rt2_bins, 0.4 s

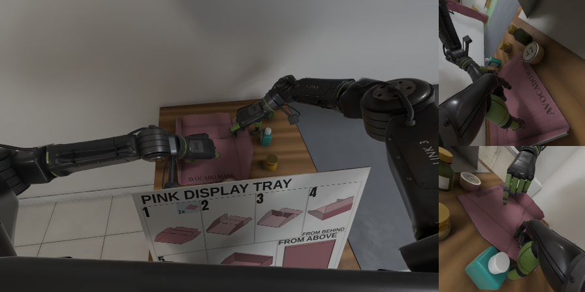R 532 -70 2, -3 14 -99, -26 96 14, 33, tips 15 13 108, 16 79 110, 6 44 74, -10 40 66, -22 39 60. L 416 69 30, 36 8 -93, -22 97 0, 53, tips 15 0 125, 15 -94 126, 6 -43 75, -10 -40 66, -21 -39 59. Base. Head 2 56. Camera 95 3 575, 56 2 -83, 3 -100 0

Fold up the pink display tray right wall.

0 127 131 129 128 128 128 161 128 128 129 128 128 128 128 128 128 128 128 128 128 128 128 127 127 110 128 128 128 119 129 126 128 128 131 129 128 128 127 128 128 128 128 128 128 128 128 128 128 128
